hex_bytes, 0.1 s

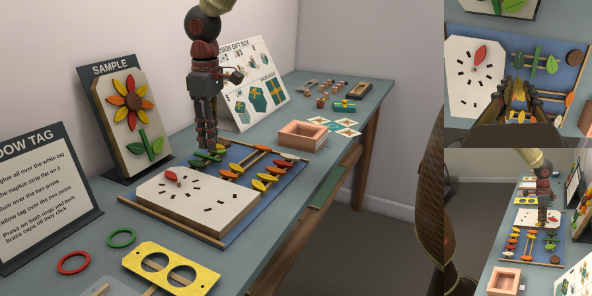R -39 359 797, 2 100 0, 41 -1 91, 23. Camera 465, -1 43 90, 100 3 0

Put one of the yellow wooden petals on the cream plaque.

8BE6E48238087FB78DE36
